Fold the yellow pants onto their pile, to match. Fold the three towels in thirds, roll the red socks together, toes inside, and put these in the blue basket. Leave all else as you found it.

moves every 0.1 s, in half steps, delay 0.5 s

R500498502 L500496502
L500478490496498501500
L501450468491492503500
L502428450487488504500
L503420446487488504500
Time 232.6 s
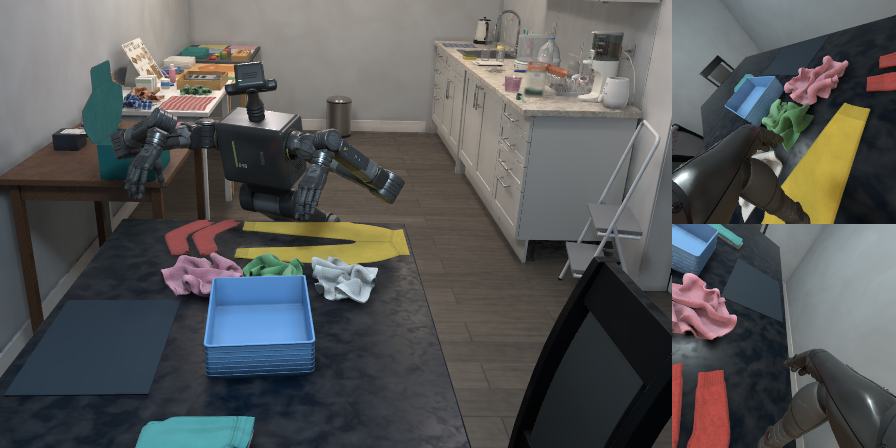C522 R359671744500600500460500408096t515488623i521606624m504606625r487607622l472604602e320655820 L482680732500600500540500592096t515512623i521394624m504394625r487393622l472396602e547678786

L501420445487488504500e460480449
L500422447487488504500e461472453
L502420448485488504500e459472455
L502420448485488504500e455474454
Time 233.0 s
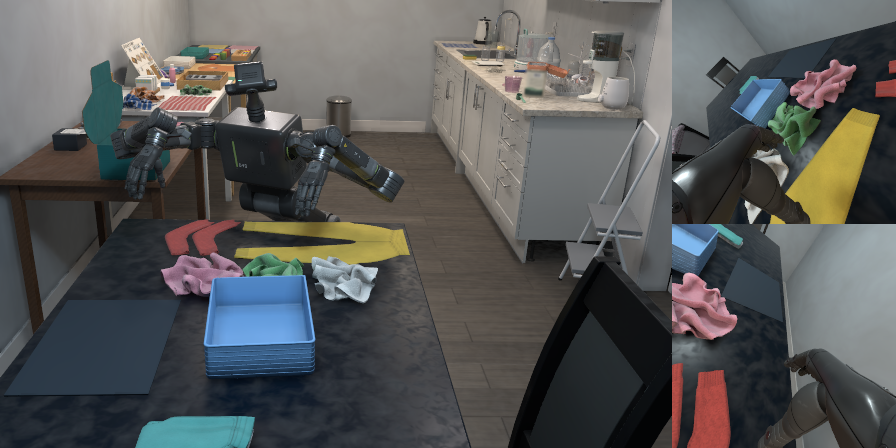C522 R359671744500600500460500408096t515488623i521606624m504606625r487607622l472604602e320655820 L482675728499600497537503593096t515512623i521394624m504394625r487393622l472396602e546676784

L502422448487488504500e450472455
L502422448487488504500e455468462
L501428441486488502500
L503438432484488501500
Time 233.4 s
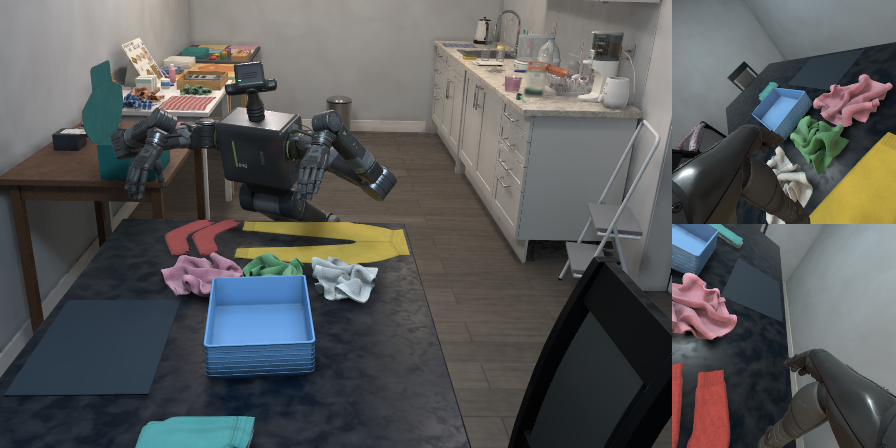C522 R359671744500600500460500408096t515488623i521606624m504606625r487607622l472604602e320655820 L483659716497599488529512595096t515512623i521394624m504394625r487393622l472396602e539671774

L502446423484490501500
L505448422484490501500
L505448422484490501500
L502448423484490501500
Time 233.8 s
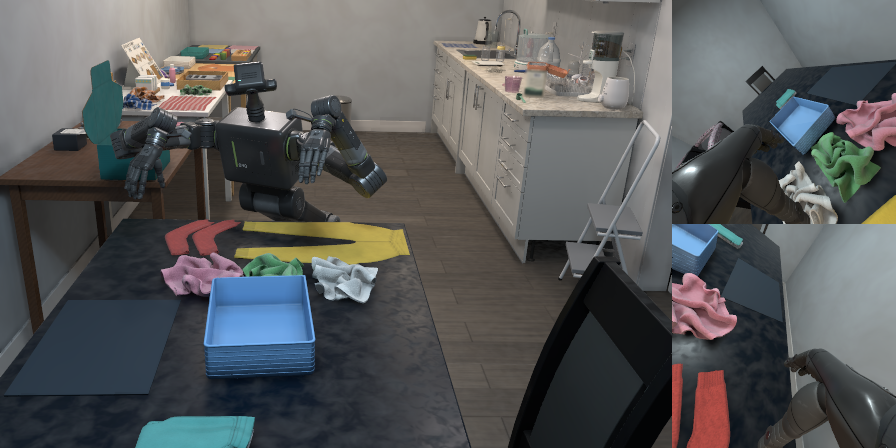C522 R359671744500600500460500408096t515488623i521606624m504606625r487607622l472604602e320655820 L483644704495598479520521596096t515512623i521394624m504394625r487393622l472396602e530665765

L502448423484490501500
L502448423484490499500
L505448422484490501500
L505450422484490501500
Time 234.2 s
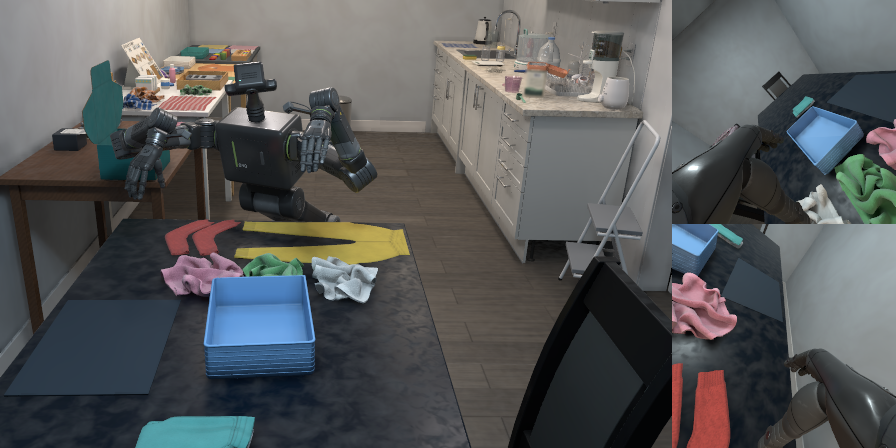C522 R359671744500600500460500408096t515488623i521606624m504606625r487607622l472604602e320655820 L484633688496595470513531594096t515512623i521394624m504394625r487393622l472396602e521659760

L505448420484488501500
L503448421484490501500
L501460441486492502500
L500480474
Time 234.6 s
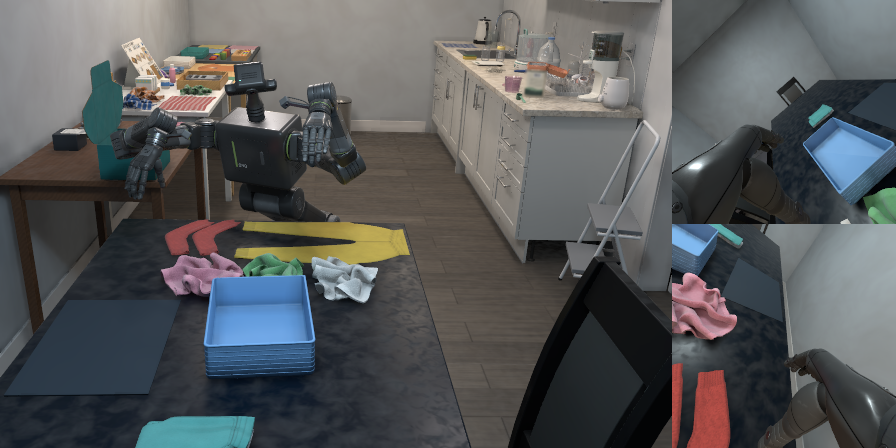C522 R359671744500600500460500408096t515488623i521606624m504606625r487607622l472604602e320655820 L485623672498592460507540592096t515512623i521394624m504394625r487393622l472396602e512651756

L501494494496498499500
hold
hold
R497498504 B499501501
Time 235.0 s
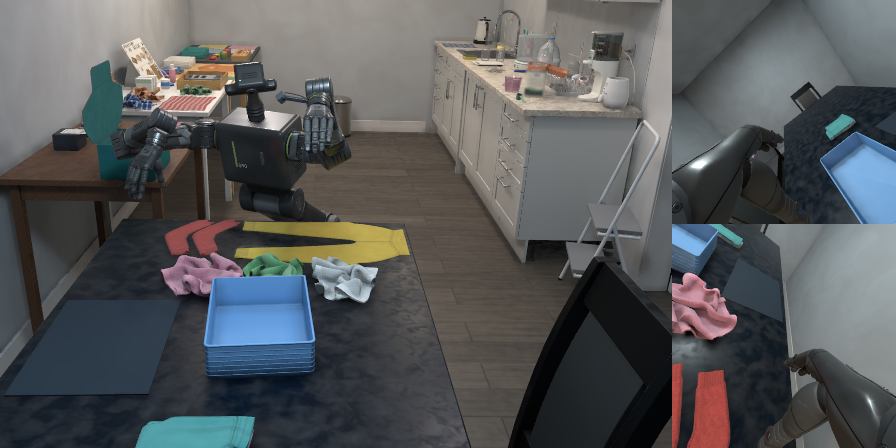C522 R359671744500600500460500408096t515488623i521606624m504606625r487607622l472604602e320655820 L487613655500588452500548588096t515512623i521394624m504394625r487393622l472396602e500639754

B495505505
B488512513
L505496507 B479520522
B471528530
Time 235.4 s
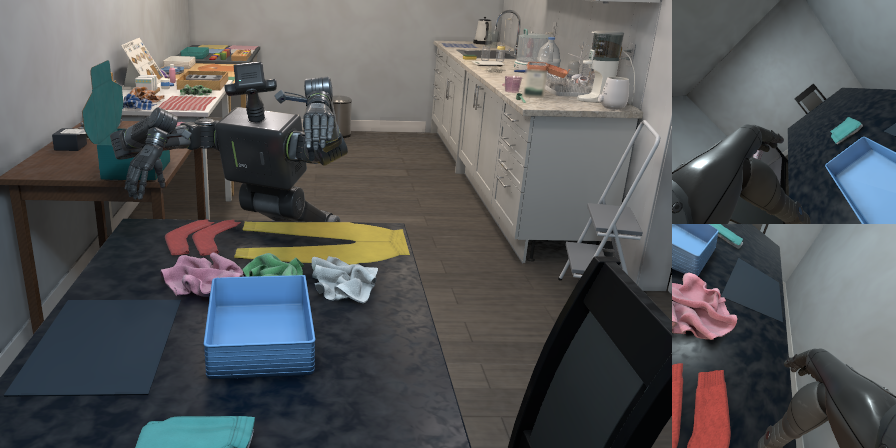C522 R359671744500600500460500408096t515488623i521606624m504606625r487607622l472604602e320655820 L487612653501587450499550587096t515512623i521394624m504394625r487393622l472396602e497635755

B463534538
B457539543
B452543548
R500498502 B450546551
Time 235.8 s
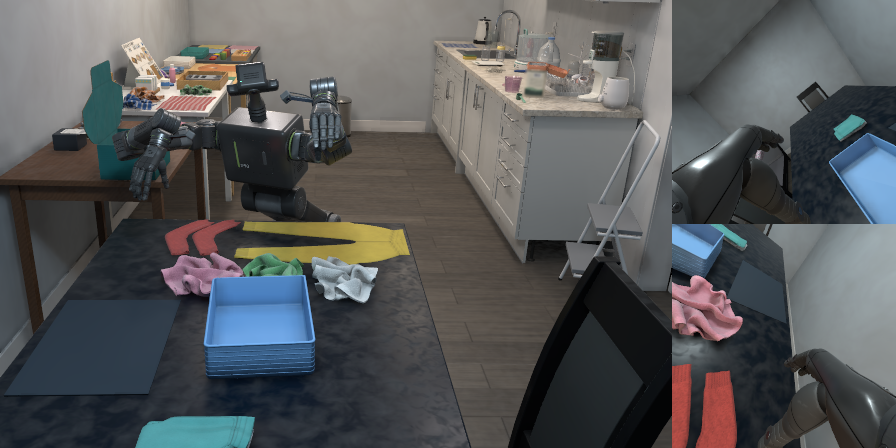C522 R365672743500600500462500407096t515488623i521606624m504606625r487607622l472604602e323655819 L494612656503586450497550586096t515512623i521394624m504394625r487393622l472396602e502636756

B449546553
B449546552
B451544549
B454542547
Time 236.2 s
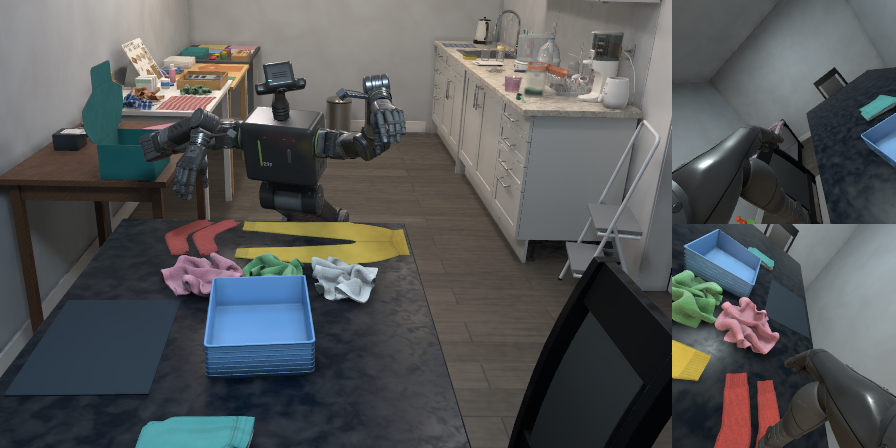C522 R400671745500600500473500404096t515488623i521606624m504606625r487607622l472604602e347655816 L539612673508586450487550586096t515512623i521394624m504394625r487393622l472396602e532636772

B460537541
B467531534
B473525527
B482517519
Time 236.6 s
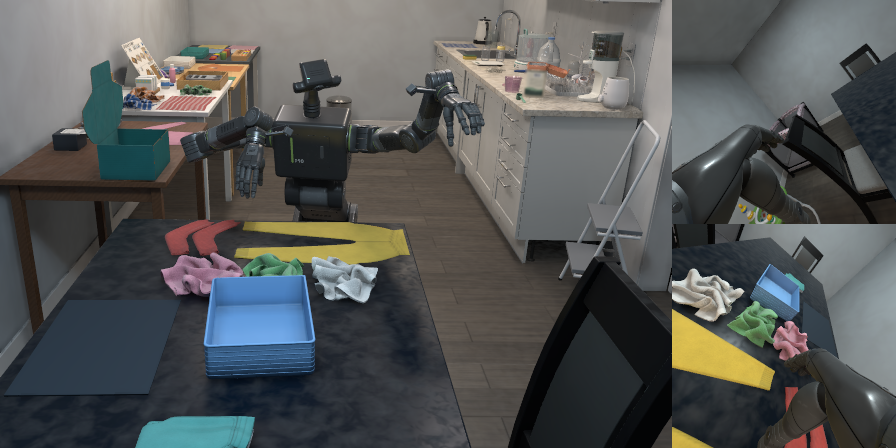C522 R446671754500600500488500401096t515488623i521606624m504606625r487607622l472604602e382655815 L594612702515586452474550583096t515512623i521394624m504394625r487393622l472396602e571636799

B491509510
hold
hold
hold
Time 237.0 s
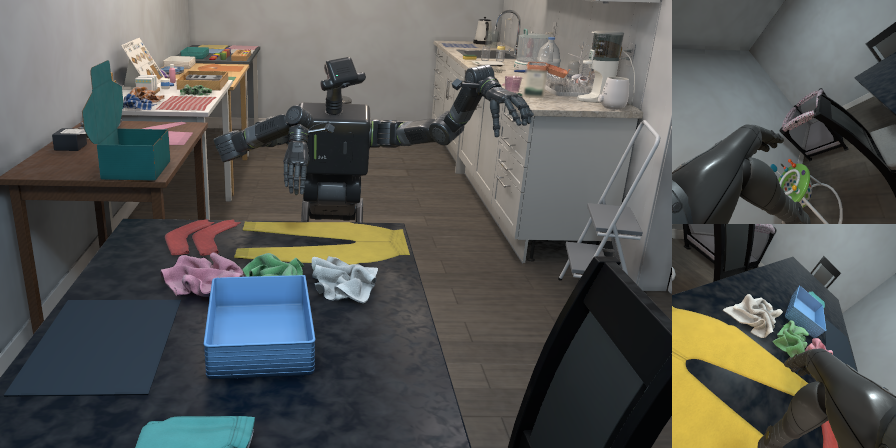C522 R479671765499600500499500400096t515488623i521606624m504606625r487607622l472604602e410655819 L632612731520586454465550579096t515512623i521394624m504394625r487393622l472396602e599636825

hold
hold
hold
hold
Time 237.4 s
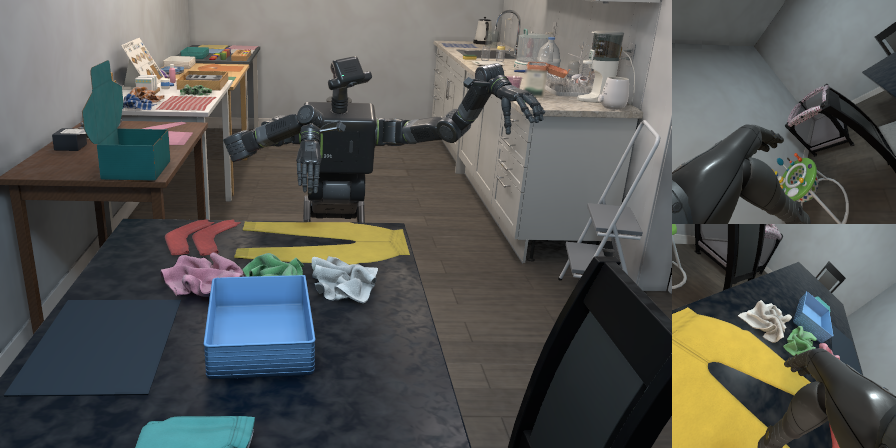C522 R485671767500600500502500400096t515488623i521606624m504606625r487607622l472604602e418656821 L639612737521586455463550578096t515512623i521394624m504394625r487393622l472396602e607635834

hold
hold
hold
R485502492r500498500l500499501 L468516499504502501500r500502500l500501501
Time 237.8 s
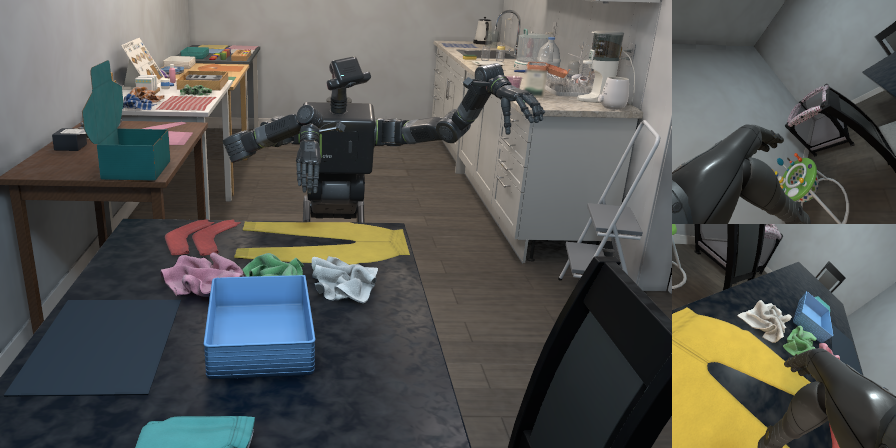C522 R486671767500600500502500400096t515488623i521606624m504606625r487607622l472604602e418655820 L639612737521586454463550578096t515512623i521394624m504394625r487393622l472396602e607636834

R473506479t500506502i500497501m500498500r500495500l500497502 L438536494508504503500t500494502i500503501m500502500r500505500l500503502
R462512472t500502501i500498501r500498500l500499501 L419550489510504504500t500498501i500502501r500502500l500501501
R462512472500502500500t500504501i500496501m500495500r500495500l500498501 L418550491510504504500t500496501i500502501r500504500l500503502
R464510474t500503500i500495500m500495500r500497500l500497501 L420550491510506504500t500485503i500509502m500506500r500503500
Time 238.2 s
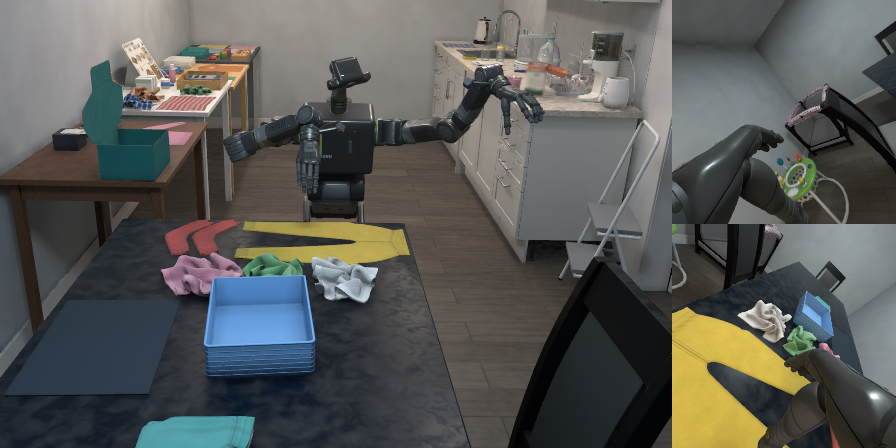C522 R485671767500600500502500400096t515488623i521606624m504606625r487607622l472604602e418655820 L639612737522586455463550578096t515512623i521394624m504394625r487393622l472396602e607636834

R465508476t500505500i500497500m500495500r500495500l500496502 L422548491510506504500t500495500i500504500m500505500r500505500l500503502
R466508474i500501499m500495500r500497500 L420546491510504504500i500504500m500505500r500504500l500503501
R464510474m500495500r500495500l500499501 L420546491510504504500i500501499m500505500r500505500l500503502
R466510474i500504498m500495500 L420548491510504504500i500503500m500505500l500502501
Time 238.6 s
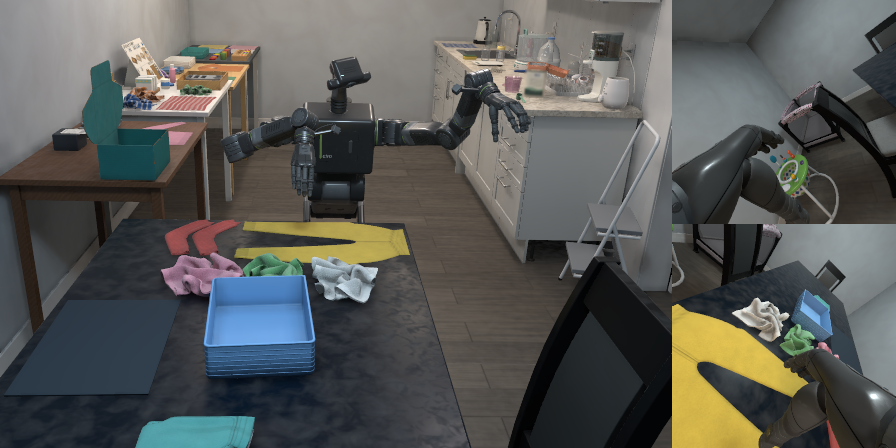C522 R480673763500600500501500400096t515491624i521604625m504605625r488603622l472602604e416656821 L628620735519589458464546581096t515509624i521396625m504395625r488397622l472398604e607641832

R466510474t500501499i500501498m500495500r500495500l500498501 L420550491510506504500t500498499i500504500m500505500r500505500l500502501
R466510474498502500500t500505500i500509498 L420548491510506504500t499500500i500502500m500501500e476520486
R466510474t500509501i500503499r500499500l500499500 L422548491510506504500t500490501i500507500m500505500r500505500l500504502
R466510474t501521501i500494502m500495500r500499500l500499501 L422548491510504504500t500498500i500501500m500502500r500502500l500501501
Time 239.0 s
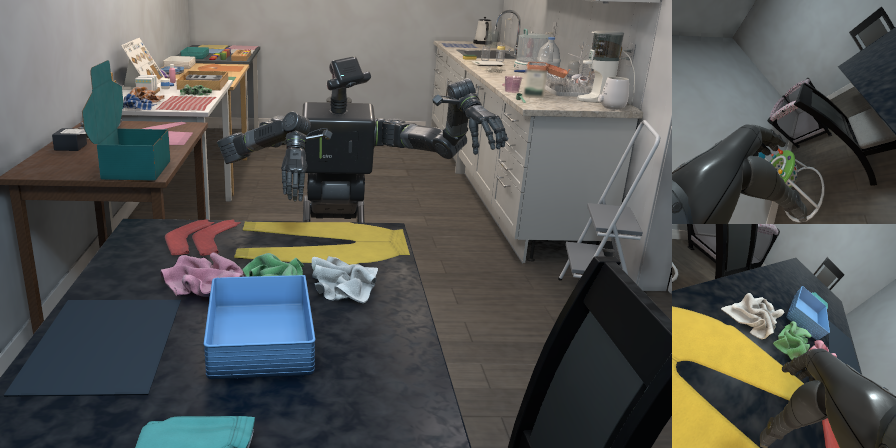C522 R474675757500600500501500400085t515496625i521595627m504598625r488598622l472596607e413658823 L612630733516592464466540585087t515503624i521402626m504401625r488402622l472403606e604649829

R466510474t500503500i500494500r500495500l500496501 L423550489510504504500t500496499i500504500m500505500r500504500l500504501
R466510474500502500500t500500499i500495498m500496500l500497501 L425548490510504504500t500502500m500501500r500503500
R466510474t499497499i500497498m500496500r500495500l500495501 L424548492510504504500t500491501i500507500m500504500r500505500l500504501
R466508474i500493499r500496500 L422548491510506504500t500499500i500501500m500502500r500502500l500499500
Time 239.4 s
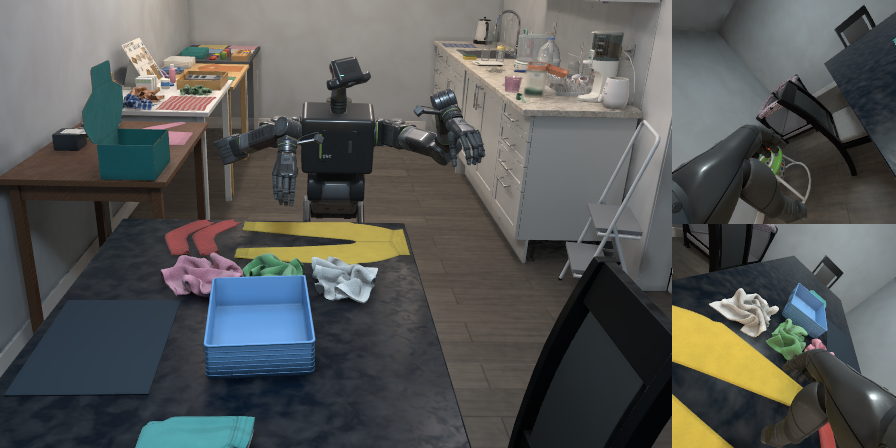C522 R467678751500600500500500400082t515499624i521601626m504593625r488593622l472594607e411659824 L596640731512594469468533589082t515502625i521406626m504406625r488407622l472406607e600654825

R466510474t500507500i500499500m500497500 L422548491510506504500t500496499i500504500m500505500r500505500l499500499
R468510474t501519498i500493500m500494499r500497500l500498500 L422550491510504504500t500495499i500504500m500505500l499500499
R468510473t500503500i500497500m500495500r500496500l500495500 L424548492510504504500t500492499i500504500m500505500r500505500l500501499
R468508474500502500500t500499500i500496500m500496500r500495500l500496500 L425550490510504504500t500496500i500504500m500505500l500498499
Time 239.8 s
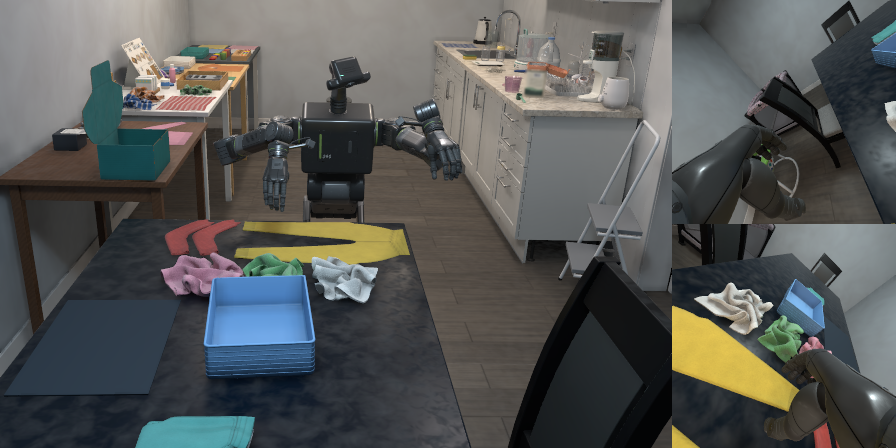C522 R460680745500600500499500400068t515507625i521592626m504588625r488589622l473590609e410660825 L580651729509596475470526592073t515498625i521411626m504410625r488411622l473413610e594658822

R468508474t499496501i500495500m500496501r500495500l500495500 L425548490508504503500t500496500i500505500m500505500r500505500l499500498
R468510474m500497500r500496500 L422548491508506503500t500496500m500505500l499495499
R468512474t500504500i500496500m500495500r500495500l500495500 L426550492510506504500t500495500i500502500m500501500r500505500l499493498
R473524477i500495500 L438558494510504504500t501483498i500508499m500504499l500497499
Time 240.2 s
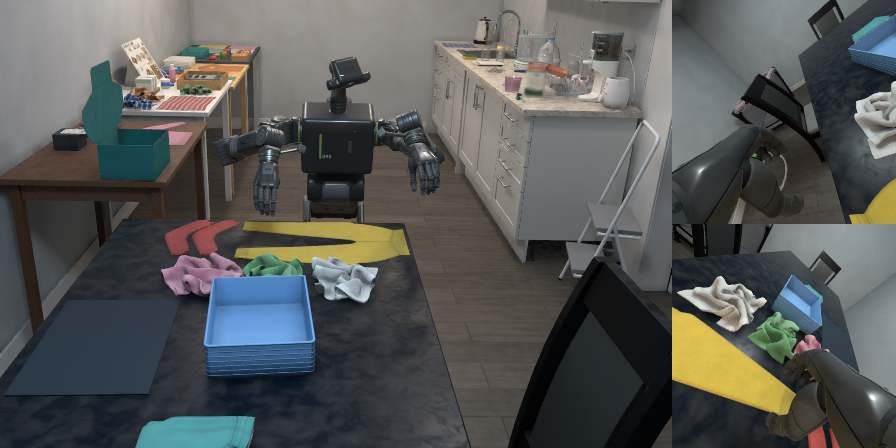C522 R453683740500600500499500400051t515518624i521587626m504583625r488585622l473586609e409660825 L565661727506598482472519594061t515491625i521416626m504415625r488416622l473417611e585661819

R479534478498502500500t500504500i500495500m500495500r500495500l500495500 L452568494508504501500t500497500i500505500m500505500r500504500l500505499
R481544481t500504500i500495500m500496500r500496500 L460572496506504501500t500498500i500505500r500503500l500509500e474522500
R483542481t500504500i500495500m500495500r500495500l500495500 L462572496506504503500t499501500i500504500m500504500r500505500
R483544483t500504500i501495500m500496500r500496500 L464570498506504503500t500501500i500501500m500502500l500508499
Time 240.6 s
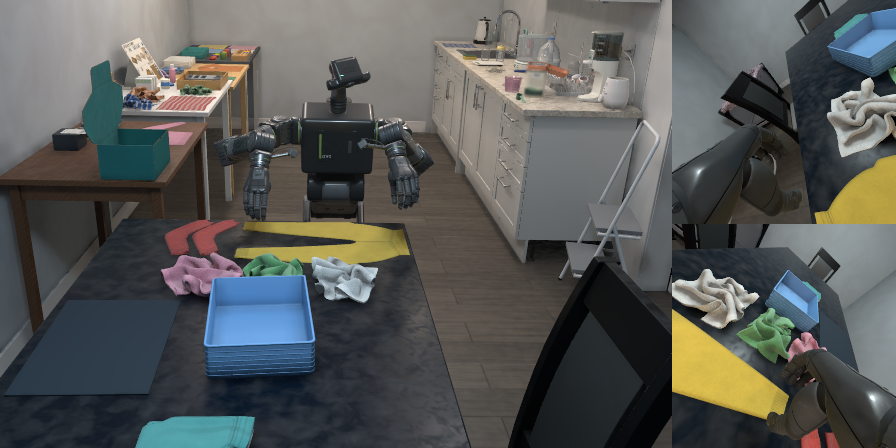C522 R447685734500600500498500400049t515515625i521581626m504578625r488579622l473580609e410660824 L549672725503599488476513596050t515486624i521421626m504421625r488421622l472415610e575663817

R483542483500502500500t500504500i501495500m500495500r500495500l500495500 L462572498508504501500t500492499i500504499r500505500l500509500
R481542483t500504500i500494500m500496500r500496500l500496500 L462570496508504501500t500500501i500502500m500502500r500502500l500499500
R483540483t500505500i500495500 L464568496t500497500i500503500m500505500r500502500l500501500
R489526490t500508498i500495499m500498499 L478544500504502503500l500503500
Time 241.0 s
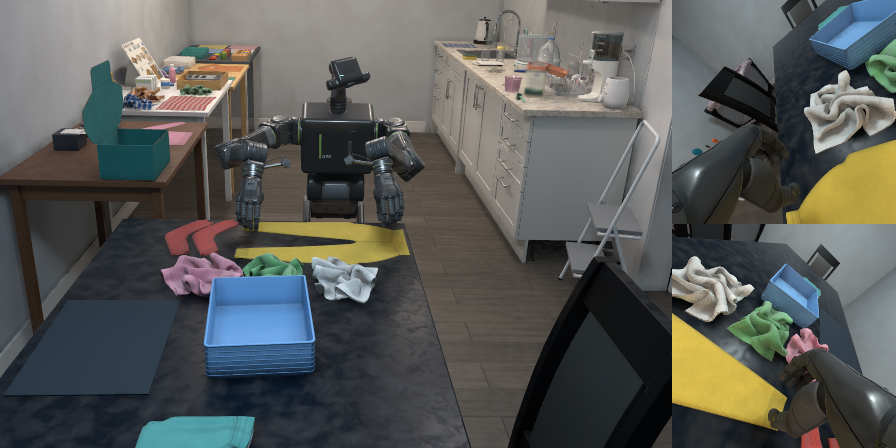C522 R442693729500600500497500400039t515520625i520576626m504573625r488573622l473575609e411663824 L539686723502600493478507597038t515479624i521427625m504426625r488426622l473420610e567667816

R498508498t500502500i500498500m500499500 Lt501490498i500504499m500502499
Lt500499500i500501500m500501500l500501500
L503496505t500495499i500503500m500502500l500501500
Lt501490498i500506499m500504500
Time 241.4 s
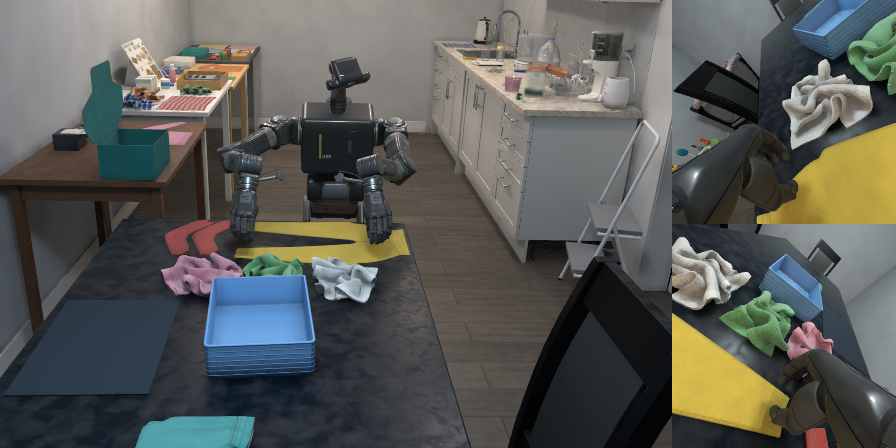C522 R438702725500600500497500400029t515524625i521569626m504567625r488568622l472570609e412666823 L531701722501600499481501598032t515476624i521431625m504428625r488430622l472425610e561671816

Lt499503501i500499501m500500501
Lm500499500
R504494503 L503496505t499508502i500496501
R505492505
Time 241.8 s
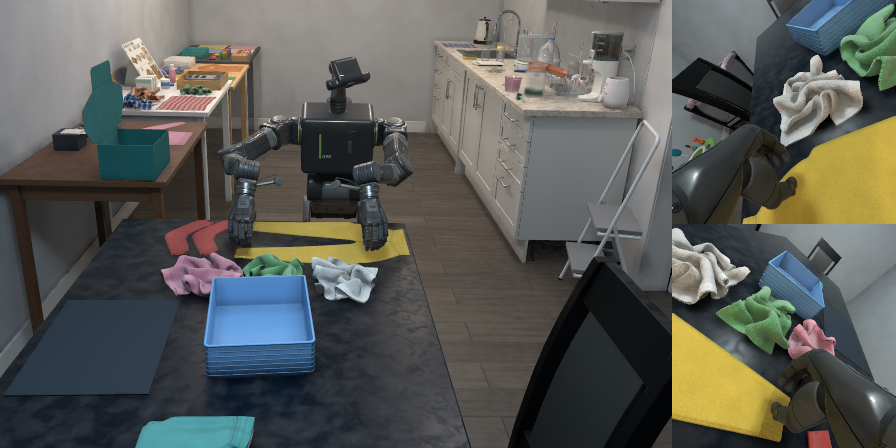C522 R437704724500600500497500400024t515528624i521566626m504566625r488567622l472569609e413667823 L529704722500600500481500598024t516471624i521433625m504431625r488431622l472429610e558672817

L503496505
hold
hold
hold
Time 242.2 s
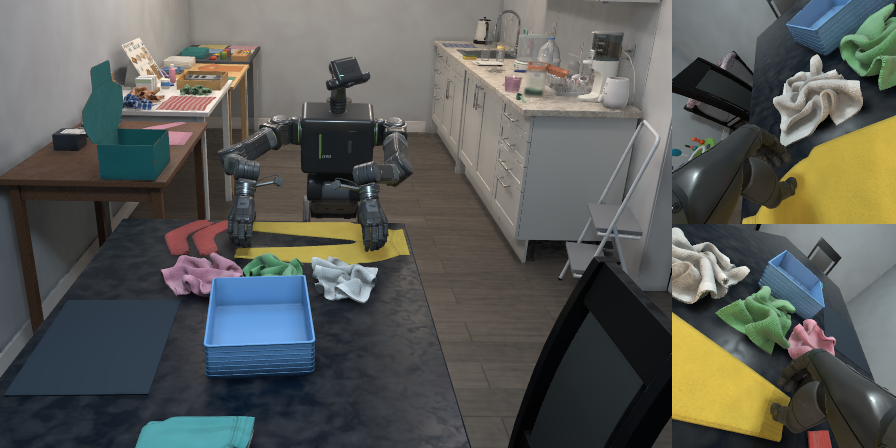C522 R437705724500600500497500400024t515527625i521566626m504566625r488567622l472569609e413667823 L529705722500600500481500598025t515472624i521433626m504433625r488431622l472430610e558672817

R502500502 L503500505
R502504502 L503504507500498500500
R502508502 L503508509
R502508502 L502508511500496500500
R502508502 L502508511
R502508502498500502500 L503508509498496500500
